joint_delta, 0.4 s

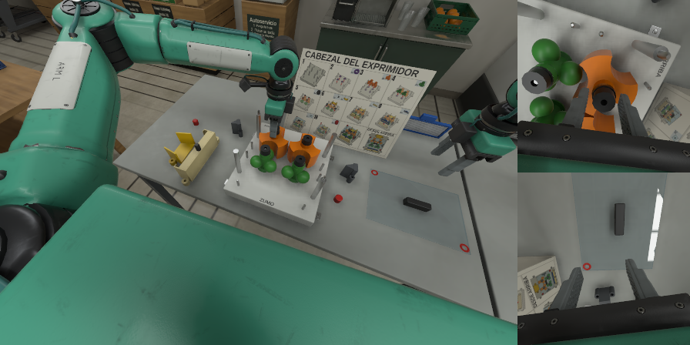R joints 113 62 -112 109 -80 85 -50, 541 -347 1000, -1 0 -100, -100 -9 1, 59. L joints 102 33 -102 106 98 -82 163, 549 109 971, -1 0 -100, 100 3 -1, 41. Torso joints 605. Base. Camera 122 21 1382, 51 17 -84, 32 -95 0

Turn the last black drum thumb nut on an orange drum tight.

L491503512500495493355460 B500500500
